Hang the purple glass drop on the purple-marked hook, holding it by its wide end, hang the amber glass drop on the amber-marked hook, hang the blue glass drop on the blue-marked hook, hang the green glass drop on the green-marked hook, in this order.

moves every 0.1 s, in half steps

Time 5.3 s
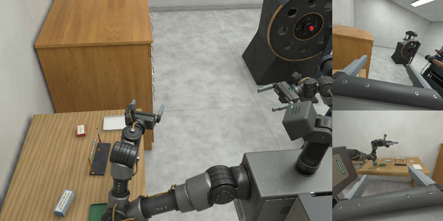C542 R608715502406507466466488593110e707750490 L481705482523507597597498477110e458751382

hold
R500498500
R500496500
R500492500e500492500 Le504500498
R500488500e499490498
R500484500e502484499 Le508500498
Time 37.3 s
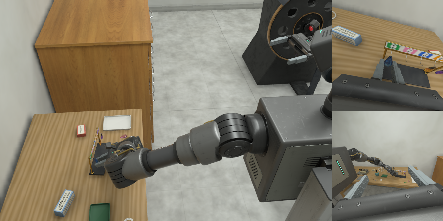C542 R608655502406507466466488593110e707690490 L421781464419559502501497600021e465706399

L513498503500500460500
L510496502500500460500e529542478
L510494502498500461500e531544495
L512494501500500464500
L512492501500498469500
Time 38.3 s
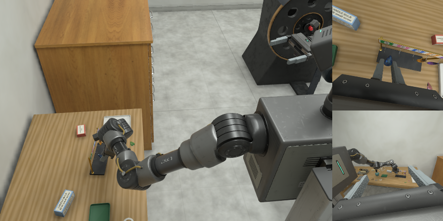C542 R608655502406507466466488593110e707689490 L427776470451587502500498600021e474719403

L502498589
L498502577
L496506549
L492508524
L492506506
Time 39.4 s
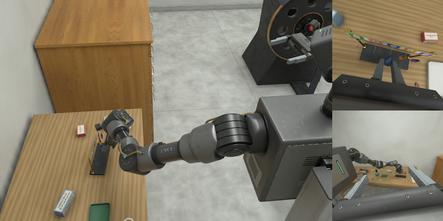C542 R608655502406507466466488593110e707689490 L426778484451587502500498600021e474715417

L500502500502498508500
L498502501
L497502499
L497502499
L497504499
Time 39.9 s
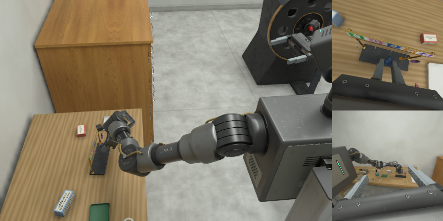C542 R608655502406507466466488593110e707689490 L425778484447585502499497600021e474715416

L496504500
hold
L498502501
hold
hold
hold
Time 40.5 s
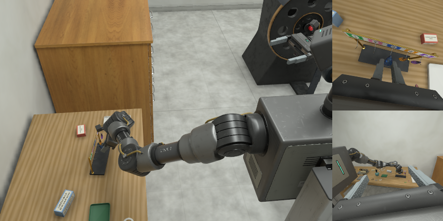C542 R608655502406507466466488593110e707689490 L424779484448585502499497600021e474715416

L496502500499500512500
L493506499499500525500
L489506501500500536500
L489506501502500539500
L489506501503500541500
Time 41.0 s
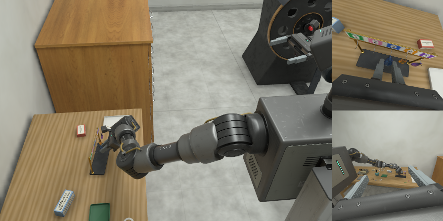C542 R608655502406507466466488593110e707689490 L423780484431572502500497600021e472713414

L489504501501500542500
L491504500501502542500
L488504499500502540500
L488502499500500540500
L490500498501500538500
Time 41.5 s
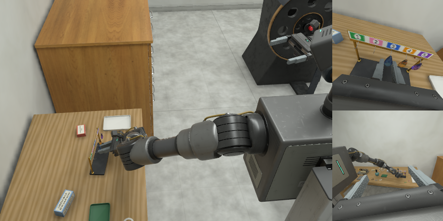C542 R608655502406507466466488593110e707689490 L420781484410544503501496600021e472710421

L494500501501500524500
L497500499499500512511
L500500500
hold
hold
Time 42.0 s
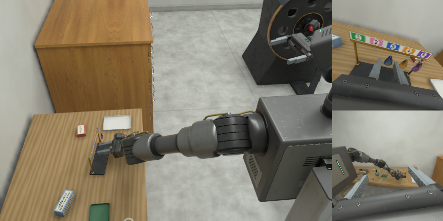C542 R608655502406507466466488593110e707689490 L419781484406533503501496600032e474710425

hold
hold
L515494499
L530488498
L551480499498502496500
L563476500496504493500
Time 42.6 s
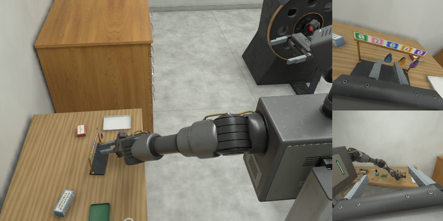C542 R608655502406507466466488593110e707689490 L424779484406534503502497600032e473709424

L564474502490510485500
L559474506484514477506
L551472508479516472500
L549472509479518472500
L545474509481518471500
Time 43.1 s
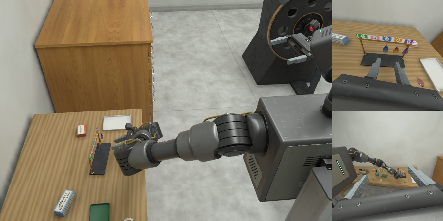C542 R608655502406507466466488593110e707689490 L437773486413549507512507599038e470710413

L543478510481518471500
L538484512481518471500
L533490517483520471500
L528498520486520471500
L524504521486520471500
